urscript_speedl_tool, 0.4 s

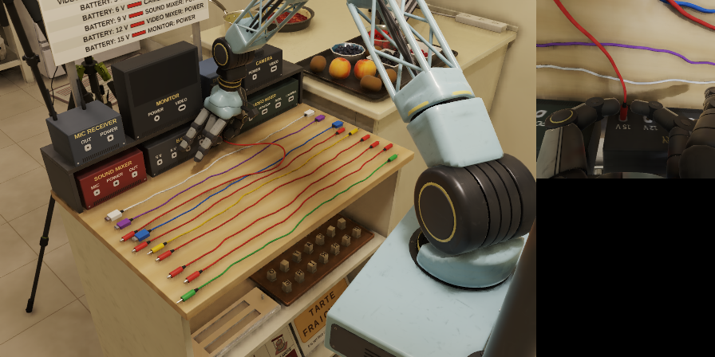R -132 789 1282, -15 99 7, -65 -5 -76, 15, tips 0 -21 158, 30 124 157, 0 18 160, -30 125 157. Camera 832, 0 59 81, 100 0 0

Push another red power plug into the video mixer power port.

speedl(in_tool([0.041, 0.001, -0.063, 0.00, 0.00, 0.00]), a=5)
rq_move(231)
set_thumb([0.000, 0.000, 0.000])
set_index([0.000, 0.000, 0.000])
set_middle([0.000, 0.000, 0.000])
set_ring([0.000, 0.000, 0.000])
